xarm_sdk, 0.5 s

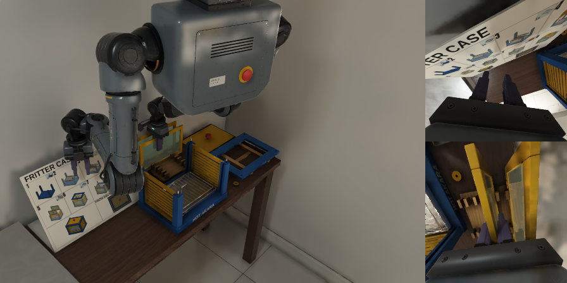R 477 -87 115, 0 0 -100, 98 22 0, 12. L 310 310 249, 0 0 -100, -34 -94 0, 32. Base. Camera -856 624 1195, 65 -50 -57, -57 -82 7
right.set_servo_cartesian([477.4, -87.4, 115.0, -179.9, -0.2, 102.5])
right.set_gripper_position(112)
left.set_servo_cartesian([309.9, 309.9, 248.9, -179.9, 0.1, -20.0])
left.set_gripper_position(292)
base.move(0.0, 0.0, 0.0)

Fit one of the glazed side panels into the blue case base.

right.set_servo_cartesian([477.6, -87.3, 148.3, -179.9, -0.2, 102.5])
right.set_gripper_position(71)
left.set_servo_cartesian([310.0, 309.7, 248.9, -179.9, 0.1, -20.0])
